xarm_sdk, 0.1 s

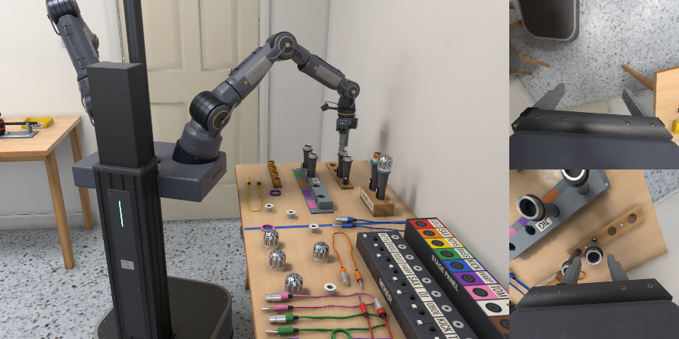R 388 -627 145, -1 0 -100, 99 -13 -1, 49. L 337 427 288, 0 0 -100, 0 100 0, 110. Base. Camera -1307 -731 734, 89 24 -38, 27 -96 0
right.set_servo_cartesian([388.5, -626.9, 144.8, -179.7, -0.1, 82.7])
right.set_gripper_position(379)
left.set_servo_cartesian([337.3, 426.9, 287.6, -180.0, -0.1, -180.0])
left.set_gripper_position(850)
base.move(0.0, 0.0, 0.0)

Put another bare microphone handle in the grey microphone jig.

right.set_servo_cartesian([388.1, -626.8, 126.7, -179.7, -0.2, 82.7])
left.set_servo_cartesian([337.2, 426.7, 287.7, -179.9, -0.1, -180.0])
base.move(-0.1, -0.1, 0.0)
